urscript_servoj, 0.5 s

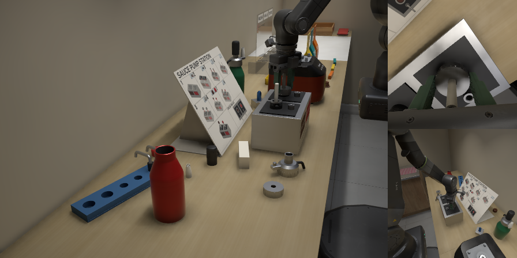R joints -35 36 105 0 39 -110, 427 179 157, 0 0 -100, -57 -82 0, 51. Torso joints 533. Base. Camera 262 1423 540, 35 -85 -40, -93 -36 -4
servoj([-0.6118, 0.6278, 1.8257, 0.0041, 0.6868, -1.9231])
rq_move(137)
set_torso([0.533])
set_base([0.000, 0.000, 0.0000])

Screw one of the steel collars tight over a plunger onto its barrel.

servoj([-0.6141, 0.6283, 1.8278, 0.0020, 0.6849, -1.6343])
rq_move(102)
set_base([0.000, 0.000, -0.0001])
